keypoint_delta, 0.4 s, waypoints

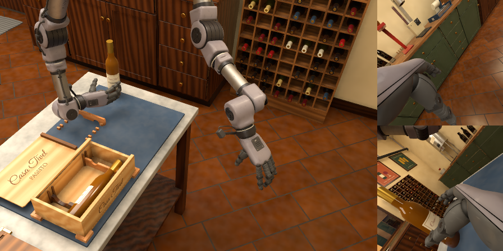R -303 998 1337, 25 0 97, 97 0 -25, 91, tips 15 -6 125, 25 100 126, 5 100 125, -16 100 122, -39 97 106. L 245 955 817, 0 100 0, -64 0 77, 96, tips 15 12 123, 26 -105 124, 5 -106 125, -16 -106 122, -40 -102 103. Base. Camera 1115, 3 68 74, 100 -5 0

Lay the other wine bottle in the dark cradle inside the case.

R508497535512503497492503500t500504500i500494500m500493500r500495500l501497501 L500500500 B500500500
